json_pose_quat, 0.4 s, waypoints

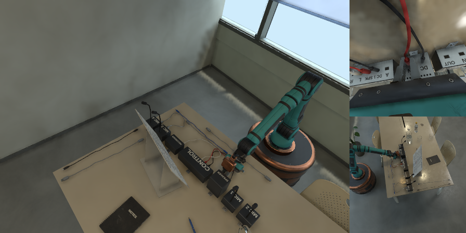R 910 104 790, 66 9 -74, -14 99 0, 12. Base. Camera 1573 468 1929, -42 -57 -71, -84 53 7
{"arm": {"position": [0.910, 0.104, 0.790], "rotation": [0.356, -0.068, 0.932, 0.025], "gripper": 0.012}, "base": [0.000, 0.000, 0.000]}

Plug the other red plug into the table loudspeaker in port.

{"arm": {"position": [0.927, 0.106, 0.789], "rotation": [0.358, -0.072, 0.931, 0.026], "gripper": 0.000}}
